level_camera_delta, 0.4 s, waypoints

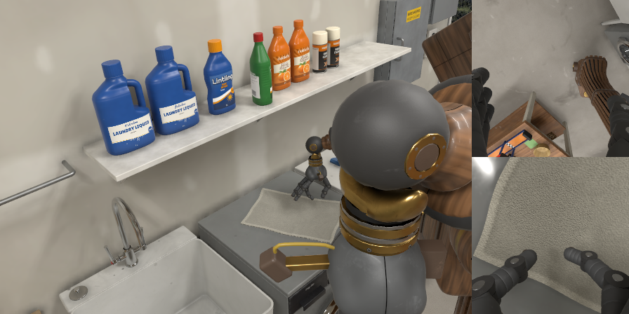R 260 1051 1436, 2 98 -21, -99 -1 -14, 30, tips 0 -24 144, 23 102 129, 0 23 146, -23 102 129. L 93 368 248, 0 100 0, 10 0 99, 126, tips 0 76 145, 23 -74 147, 0 -74 147, -23 -74 147. Camera 1129, -5 50 87, 100 10 0

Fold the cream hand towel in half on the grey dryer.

R565499512497438496499t500500500i500500500m500500500r500500500 L500500500
